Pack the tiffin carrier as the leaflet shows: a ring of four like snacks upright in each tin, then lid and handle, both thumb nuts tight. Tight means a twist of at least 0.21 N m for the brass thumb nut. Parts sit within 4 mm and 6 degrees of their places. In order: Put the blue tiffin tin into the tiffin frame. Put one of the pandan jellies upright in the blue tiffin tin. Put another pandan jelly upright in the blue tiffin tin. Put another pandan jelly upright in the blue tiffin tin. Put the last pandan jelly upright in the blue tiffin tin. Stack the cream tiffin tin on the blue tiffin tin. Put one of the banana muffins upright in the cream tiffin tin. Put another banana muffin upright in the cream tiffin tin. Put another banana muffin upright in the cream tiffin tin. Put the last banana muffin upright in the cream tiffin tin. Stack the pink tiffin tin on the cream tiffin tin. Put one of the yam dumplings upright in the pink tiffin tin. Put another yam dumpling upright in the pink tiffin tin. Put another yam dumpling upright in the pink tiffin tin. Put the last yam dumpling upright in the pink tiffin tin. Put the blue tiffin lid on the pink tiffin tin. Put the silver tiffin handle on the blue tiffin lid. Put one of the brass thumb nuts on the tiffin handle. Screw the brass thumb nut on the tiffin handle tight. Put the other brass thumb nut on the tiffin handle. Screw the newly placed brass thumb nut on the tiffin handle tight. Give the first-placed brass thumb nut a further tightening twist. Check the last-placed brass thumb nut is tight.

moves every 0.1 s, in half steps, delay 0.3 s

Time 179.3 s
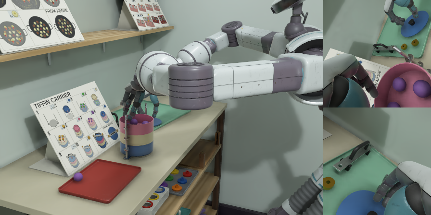C517 R481645695500600500408500540051t521522653i530593655m506593655e596546742 L464615603470594487543501410026t521474653i522410654m508446593e517554475

L473468458504462501500e505484491
L468484449504462501500e507496488
L465498446504460501500e507500488
L467516447502460501500e504510491
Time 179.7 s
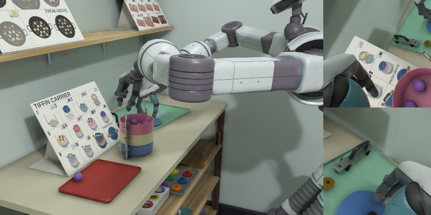C517 R481645695500600499408500540051t521522653i530593655m506593655e596546742 L461604597475595482566503425027t521474653i522409655m508446593e517549475

L466516449504462501500e505508491
L467518447504462501500e505508493
L467514447503462503500
L469520447501462503500
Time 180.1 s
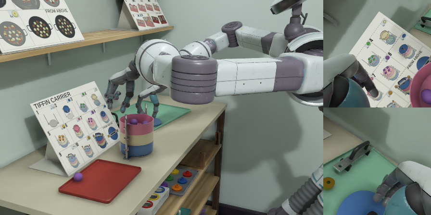C517 R481645695500600500408500540051t521522653i530593655m506593655e596546742 L454604586480596478584505446027t521474653i522409655m508446593e519550473

L467516447501462503500
L465514446501462503500
L467512447503462503500e500502500
L467512447503462503500
